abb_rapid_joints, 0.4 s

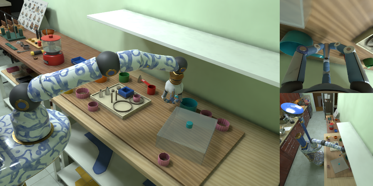R joints 40 61 27 47 -6 66 -118, 671 -260 926, 26 20 -94, -6 98 19, 17, tips 0 -17 146, 15 8 146, -15 8 146. Torso joints 517. Base. Camera -218 -804 1585, 65 55 -52, 68 -73 6
MoveAbsJ [39.9,61.2,26.7,47.1,-6.4,66.4,-117.7], vmax, fine, tool0;
g_MoveTo 17.5;
Set_thumb [0.0,-16.6,145.8];
Set_index [14.6,8.3,145.8];
Set_middle [-14.6,8.5,145.5];
Set_torso [516.8];
Set_base [0.0,0.0,0.0];

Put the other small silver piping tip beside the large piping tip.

MoveAbsJ [46.1,55.1,35.9,62.2,2.7,58.5,-120.9], vmax, fine, tool0;
g_MoveTo 2.2;
Set_thumb [0.0,-9.6,142.7];
Set_index [4.6,3.2,140.8];
Set_middle [-5.6,3.4,141.5];
Set_base [0.1,0.0,0.0];
